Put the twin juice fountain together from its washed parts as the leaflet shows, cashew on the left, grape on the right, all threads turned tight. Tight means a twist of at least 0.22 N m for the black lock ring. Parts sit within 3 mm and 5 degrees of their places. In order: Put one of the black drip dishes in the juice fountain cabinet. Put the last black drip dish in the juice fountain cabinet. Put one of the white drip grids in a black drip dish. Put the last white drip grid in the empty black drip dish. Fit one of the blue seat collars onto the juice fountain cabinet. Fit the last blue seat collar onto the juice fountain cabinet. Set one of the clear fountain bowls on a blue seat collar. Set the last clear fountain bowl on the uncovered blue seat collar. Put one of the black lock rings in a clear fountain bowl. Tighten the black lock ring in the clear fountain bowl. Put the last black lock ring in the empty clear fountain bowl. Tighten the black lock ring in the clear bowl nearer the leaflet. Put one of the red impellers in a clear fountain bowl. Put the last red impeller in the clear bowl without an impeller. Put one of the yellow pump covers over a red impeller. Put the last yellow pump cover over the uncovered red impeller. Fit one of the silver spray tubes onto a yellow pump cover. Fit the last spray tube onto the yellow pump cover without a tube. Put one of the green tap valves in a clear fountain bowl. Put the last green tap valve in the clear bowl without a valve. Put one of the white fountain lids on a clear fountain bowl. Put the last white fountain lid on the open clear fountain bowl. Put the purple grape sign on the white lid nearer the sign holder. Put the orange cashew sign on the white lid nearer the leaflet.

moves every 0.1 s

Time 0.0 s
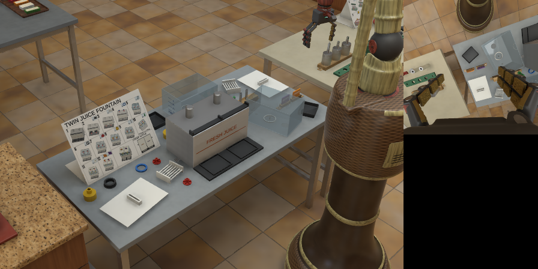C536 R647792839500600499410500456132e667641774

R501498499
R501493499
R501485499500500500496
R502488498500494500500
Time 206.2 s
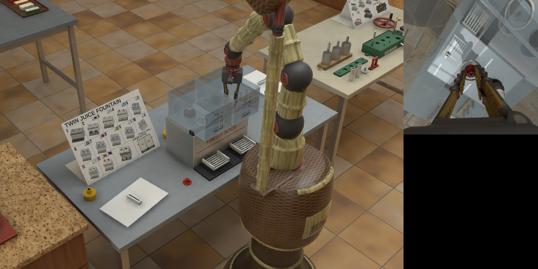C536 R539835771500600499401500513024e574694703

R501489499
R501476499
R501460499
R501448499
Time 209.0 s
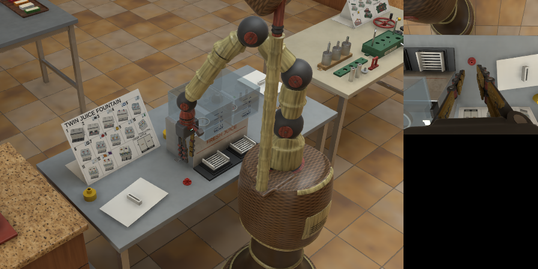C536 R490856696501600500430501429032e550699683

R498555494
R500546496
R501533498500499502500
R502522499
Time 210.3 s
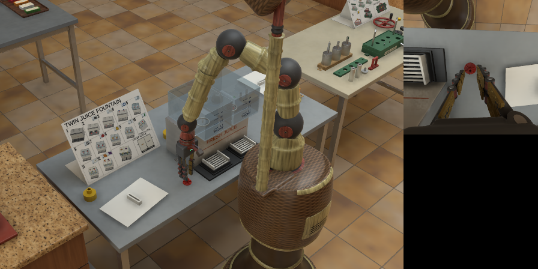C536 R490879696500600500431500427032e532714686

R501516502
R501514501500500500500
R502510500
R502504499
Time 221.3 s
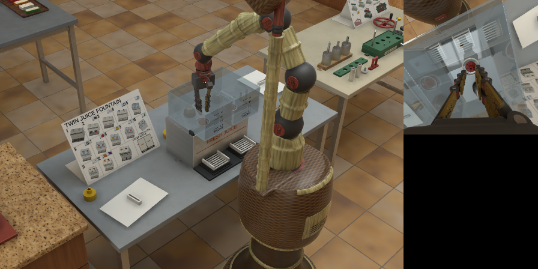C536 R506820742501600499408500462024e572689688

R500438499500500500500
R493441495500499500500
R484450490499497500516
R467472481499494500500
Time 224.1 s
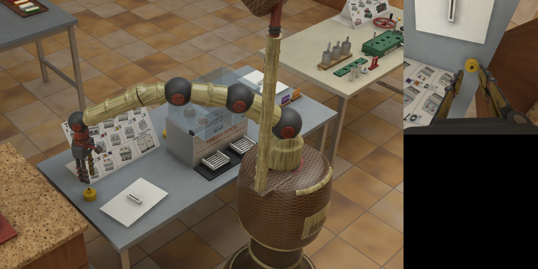C536 R385863671501600500459501409040e485757672

R499520498
R502510500
R502503500
hold
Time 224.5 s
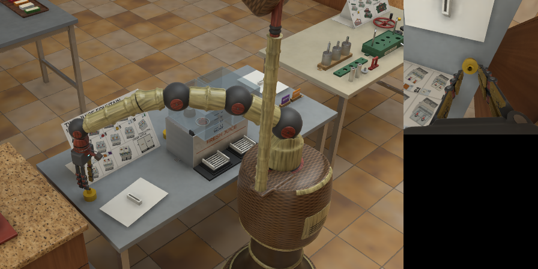C536 R384869670500600500460500408040e483761672

hold
hold
hold
R503498500
hold
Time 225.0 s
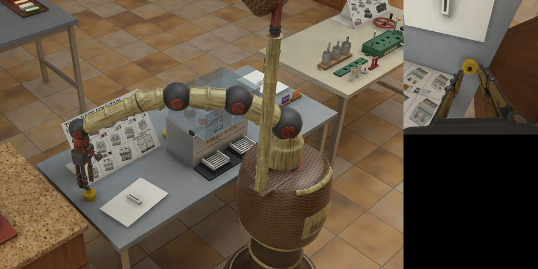C536 R385869670500600500460500408040e484760672

R502497500
hold
hold
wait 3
R503505501
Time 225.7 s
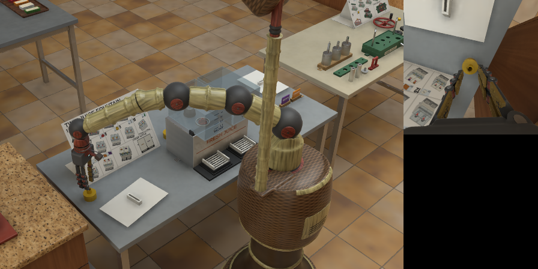C536 R385869670500600500460500408040e484760672

R503512501
R503519501
R501519501
R502517501
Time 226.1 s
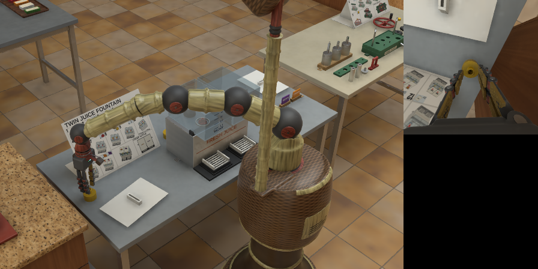C536 R385877671500600500460500408040e482765672

R502511500
R502504500
hold
hold
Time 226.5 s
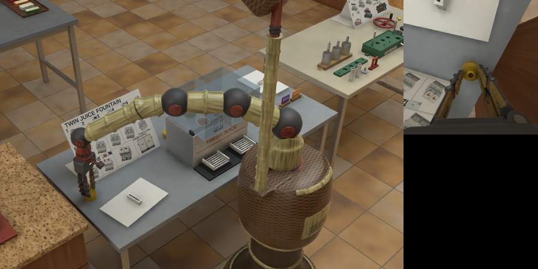C536 R385880671500600500460500408040e482767672

R502498500500500500473
hold
hold
R501497500
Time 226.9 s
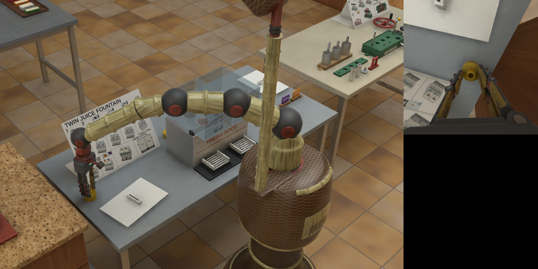C536 R385881671500600500460500408040e482767672

hold
hold
hold
hold
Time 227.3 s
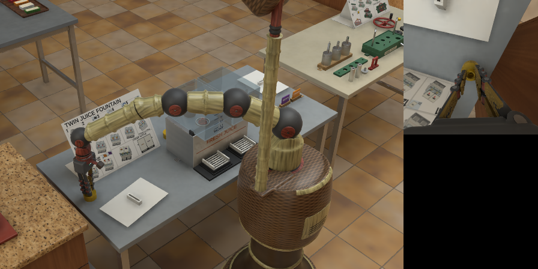C536 R385881671500600500460500408021e482767672

hold
hold
hold
hold
R502487500
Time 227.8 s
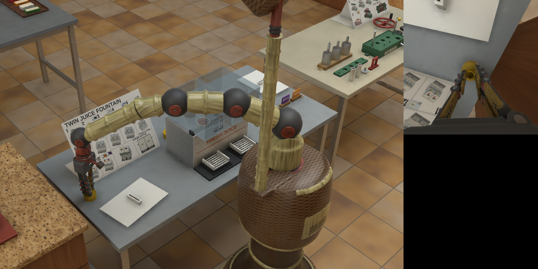C536 R385880671500600500460500408021e482767672

R503475500
R508460503
R517452508500502500500
R527449515500504500500
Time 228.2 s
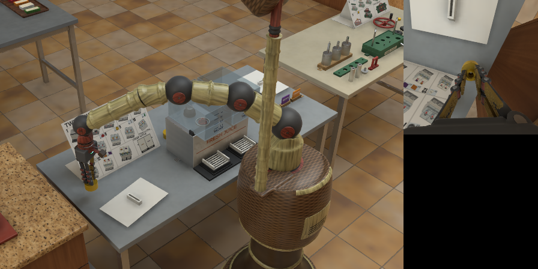C536 R389864673499600500458499409021e486754673

R537453521500505499500
R544459524500506498500
R545462526500506498500
R546463526500506499500
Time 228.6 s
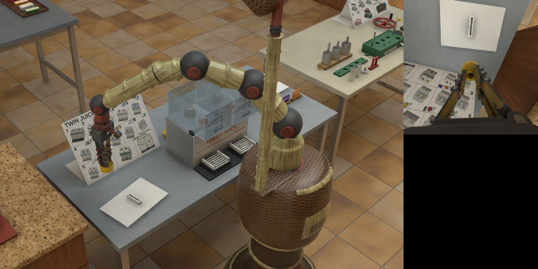C536 R407847684499600500451499413021e500731678

R547463526500506499500
R548463526500507498500
R547463527500507498500
R546463526500506498500
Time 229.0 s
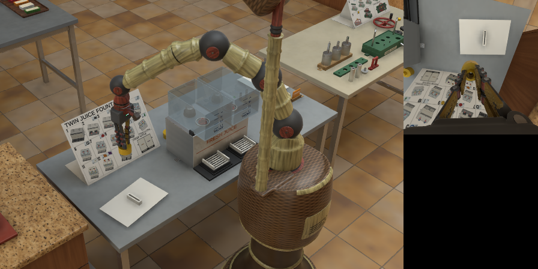C536 R426832695499600500442499418021e517713683

R546463526500506499500
R547463527500506499500
R547463527500506499500
R547463526501507498500
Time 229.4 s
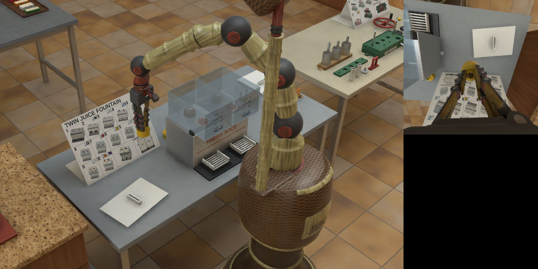C536 R446816706498600499435498424021e536700686

R547463526501507498500
R547464527500506498500
R547464527500506499500
R548465527500507499500
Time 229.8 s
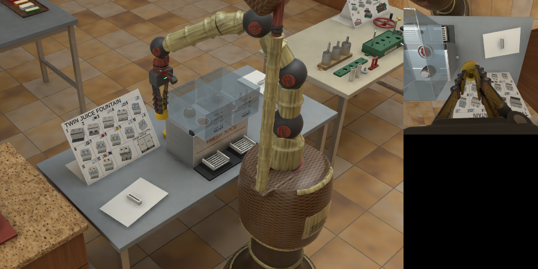C536 R465802717498600499428498431021e555691686

R549466527501507498500
R549468528501507498500
R550471529500507499500
R552475530500507499500
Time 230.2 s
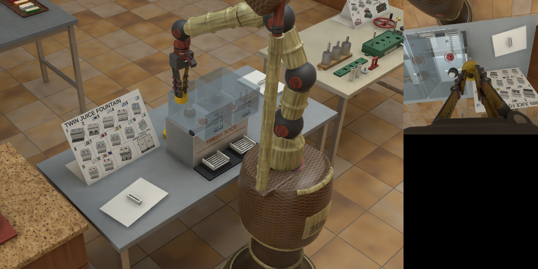C536 R486789729498600499421498438021e573686683

R553481531501507498500
R552495529501507498500
R546512526500506499500
R529535517
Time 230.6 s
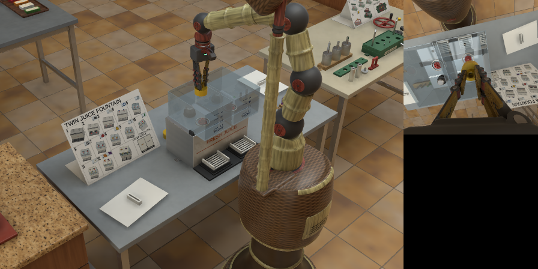C536 R505790741498600499416498446021e583685679

R511551507501501499500
R502555501
R500546500
R502533499
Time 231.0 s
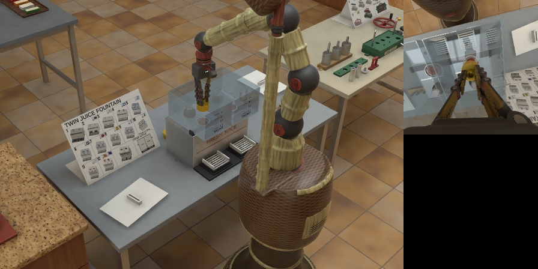C536 R506812742500600500416500446021e577688684

R503521499
R503510499500500500500
R501502500
hold
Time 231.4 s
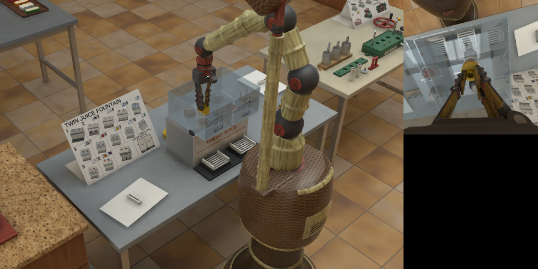C536 R507816741500600500416500446021e574689686

hold
hold
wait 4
R501500500
R501502500
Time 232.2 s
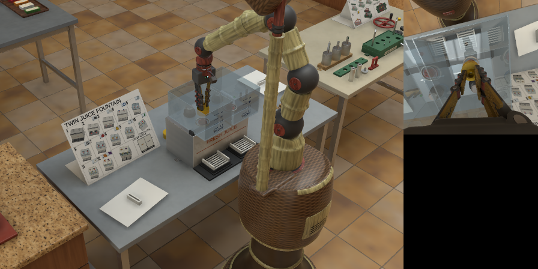C536 R506817741500600500416500446021e574689686

R501503500
R501504500
R501504499
R501504499
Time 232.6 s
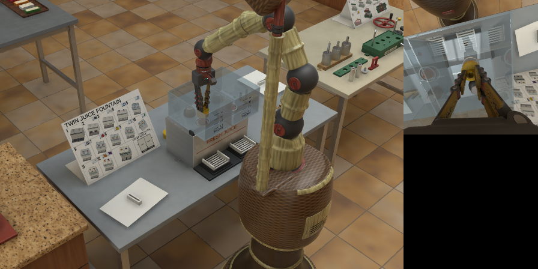C536 R506819741500600500416500446021e573689687

R501504500
R501504500
R501504500
R501503500
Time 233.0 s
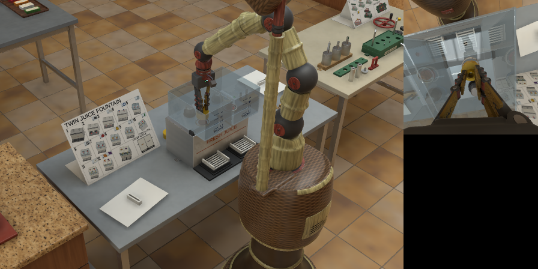C536 R506821741500600500416500446021e572690688

R502503500
R502504500
R501504500
R501504500
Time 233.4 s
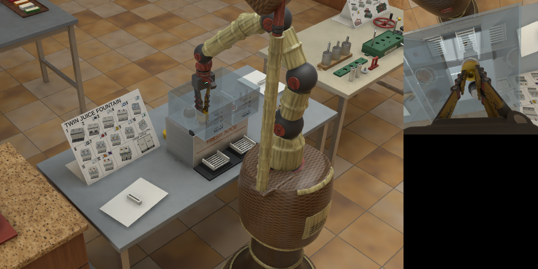C536 R506824741500600500416500446021e571690689

R501504500
R502504500
R502504500
R502504500
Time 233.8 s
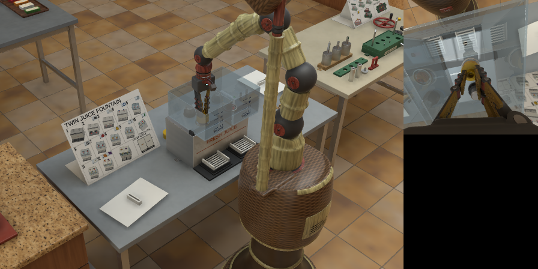C536 R506826741500600500416500446021e570691690

R501504500
R501504500
R501503499
R502503499
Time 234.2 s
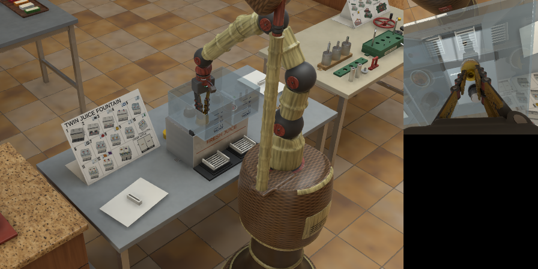C536 R506828741500600500416500446021e569691691

R502503500
R501503500
R501502500
hold
R502498500
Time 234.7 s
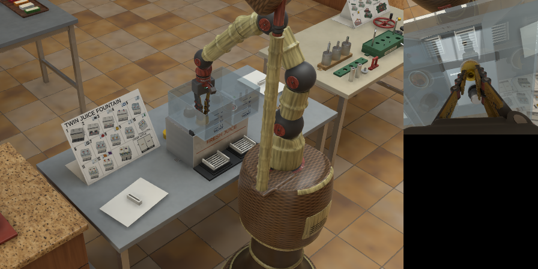C536 R506830741500600500416500446021e568692691

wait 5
R501499500500500500511
hold
hold
hold
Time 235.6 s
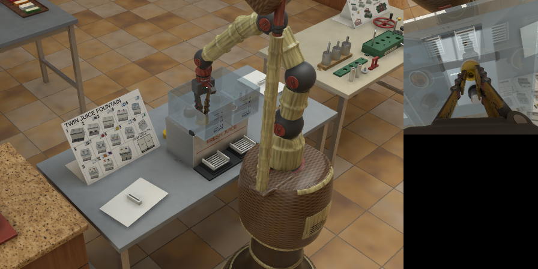C536 R506830741500600500416500446022e568692691

hold
hold
hold
hold
R501488500
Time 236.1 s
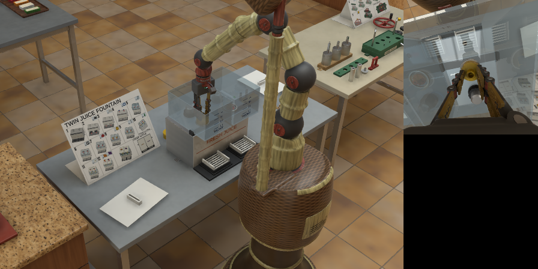C536 R506830741500600500416500446032e568692691

R501476500
R502460500
R502448499
R501439500
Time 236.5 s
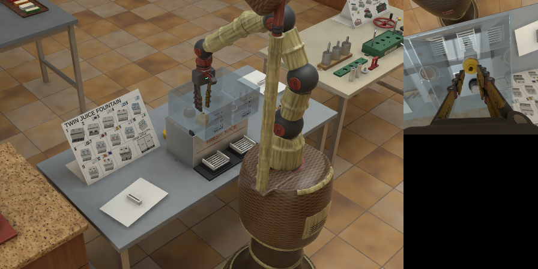C536 R506815741500600500416500446032e575688686

R499440502500502500500
R486452515500510500500
R471468529499520499508
R460488539499527499500
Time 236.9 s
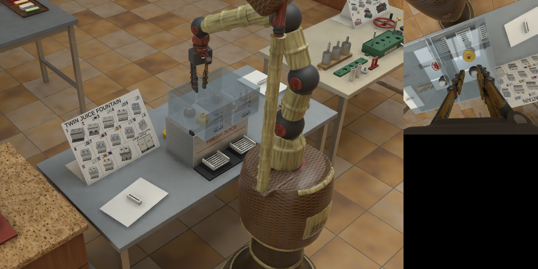C536 R500794747500600500409500459032e575686686

R456502543500529500500
R456509542500530500500
R458510541500531501500
R459515540501530501500
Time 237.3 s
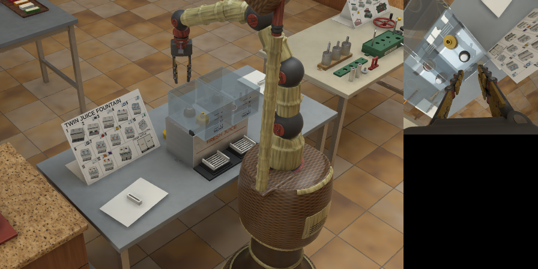C536 R480797765501600499400501502040e556693702

R463522538501527501500
R474539527501519501500
R486554515501510501500
R494562507501506501500
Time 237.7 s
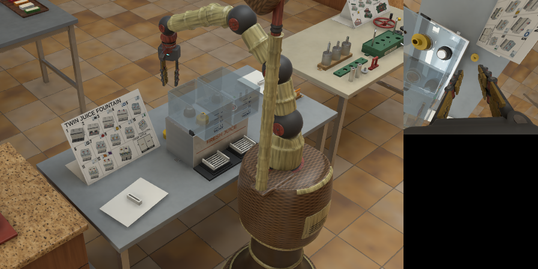C536 R468813777502600499405502530040e542703714

R495561506501505502500
R495563506501504501500
R495563506501504501500
R496563506501504501500
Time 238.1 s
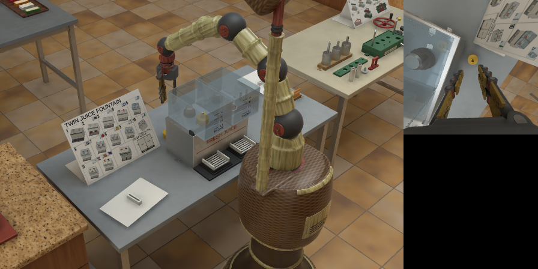C536 R465839779501600500407501536040e533714721

R497561505501504501500
R499555503
R500547502500501501500
R501534501
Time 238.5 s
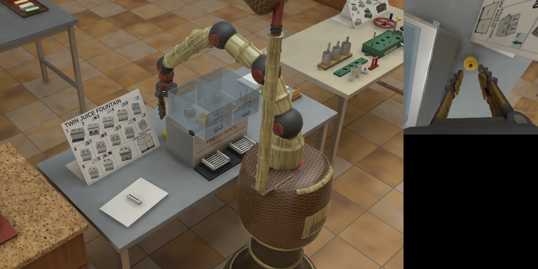C536 R464863781501600500408501540040e526727728

R501523500501501501500
R501510499
R502502499
hold
